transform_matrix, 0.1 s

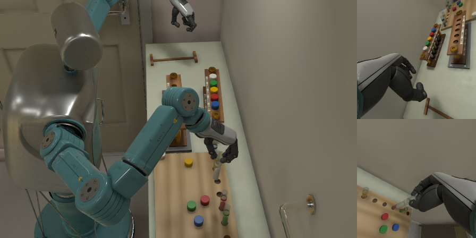R 534 -318 252, 0 -1 -100, 97 -24 0, 9, tips 15 35 124, 22 61 125, 4 58 125. L 498 354 211, 0 0 -100, -76 65 0, 19, tips 17 -23 106, 17 -71 107, 6 -43 75. Base. Camera 367 -965 1066, 6 70 -72, 100 -8 0
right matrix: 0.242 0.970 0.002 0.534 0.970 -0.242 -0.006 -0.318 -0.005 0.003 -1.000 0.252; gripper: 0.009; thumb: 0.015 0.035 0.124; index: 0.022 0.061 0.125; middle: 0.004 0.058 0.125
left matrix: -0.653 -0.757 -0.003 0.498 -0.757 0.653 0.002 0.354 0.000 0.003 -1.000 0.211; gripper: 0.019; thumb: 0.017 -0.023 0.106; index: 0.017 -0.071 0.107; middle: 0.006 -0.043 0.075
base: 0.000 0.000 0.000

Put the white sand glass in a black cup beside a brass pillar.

right matrix: 0.208 0.978 0.002 0.524 0.978 -0.207 -0.006 -0.264 -0.005 0.003 -1.000 0.252; gripper: 0.000; thumb: 0.017 0.049 0.119; index: 0.021 0.050 0.121; middle: 0.004 0.055 0.124
left matrix: -0.653 -0.757 -0.003 0.498 -0.757 0.653 0.001 0.354 0.001 0.003 -1.000 0.211; thumb: 0.018 -0.023 0.106
